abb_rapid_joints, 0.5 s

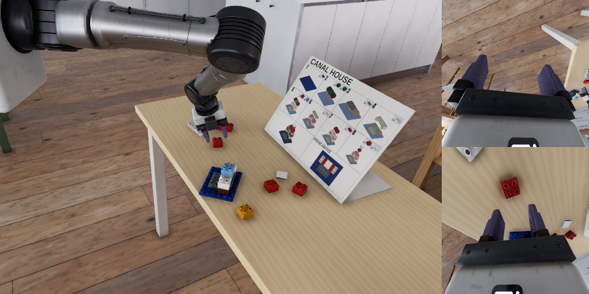R joints 73 104 -117 124 42 -51 32, 242 -558 68, 19 -25 -95, 16 -95 29, 46. L joints 82 41 -74 106 85 -97 -113, 521 177 300, 7 -6 -100, 7 -100 7, 94. Torso joints 381. Base. Camera -675 -606 640, 83 3 -56, 6 -100 5
T_ROB_R: MoveAbsJ [72.7,103.8,-117.4,124.0,41.5,-51.4,32.1], vmax, fine, tool0;
T_ROB_R: g_MoveTo 46.3;
T_ROB_L: MoveAbsJ [82.2,41.5,-74.1,106.3,85.1,-96.9,-112.7], vmax, fine, tool0;
T_ROB_L: g_MoveTo 94.0;
Set_torso [380.8];
Set_base [0.0,0.0,0.0];

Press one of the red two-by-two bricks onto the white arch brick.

T_ROB_R: MoveAbsJ [72.4,97.1,-118.1,121.8,36.2,-53.1,36.4], vmax, fine, tool0;
T_ROB_L: MoveAbsJ [82.1,41.5,-74.1,106.3,85.1,-96.9,-112.6], vmax, fine, tool0;
